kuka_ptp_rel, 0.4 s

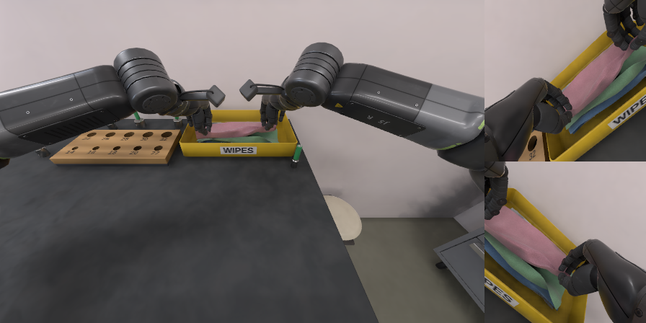R joints 125 30 -86 90 -117 70 -125, 694 -73 59, 20 3 -98, 96 19 20, 0, tips 16 43 122, 21 57 124, 4 59 124, -13 55 122, -28 58 109. L joints 127 36 -89 97 65 -69 56, 675 108 54, 19 -4 -98, -97 17 -20, 0, tips 16 -43 122, 21 -57 124, 4 -57 124, -12 -54 122, -28 -56 109. Torso joints 74. Base. Head 0 22. Camera 273 0 307, 73 0 -68, 0 -100 0

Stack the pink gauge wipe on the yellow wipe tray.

R: PTP_REL {A1 0.07, A2 0.52, A3 -0.10, A4 1.77, A5 -0.50, A6 0.85, A7 1.61}
R: GRIP(0.1)
L: PTP_REL {A1 -0.06, A2 0.51, A3 0.05, A4 1.32, A5 -0.31, A6 -0.36, A7 0.77}
